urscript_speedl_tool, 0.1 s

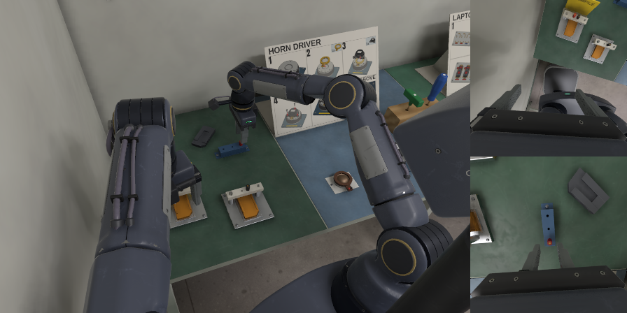R 30 821 813, 0 100 -1, -34 1 94, 34. L -120 567 363, 0 100 0, 86 0 51, 110. Camera 1693, 1 75 66, 100 -1 0

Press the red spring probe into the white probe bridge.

speedl(in_tool([0.000, 0.002, 0.012, 0.00, 0.00, 0.00]), a=5) # right
rq_move(177) # right
speedl(in_tool([0.000, 0.000, 0.000, 0.00, 0.00, 0.00]), a=5) # left
rq_move(0) # left
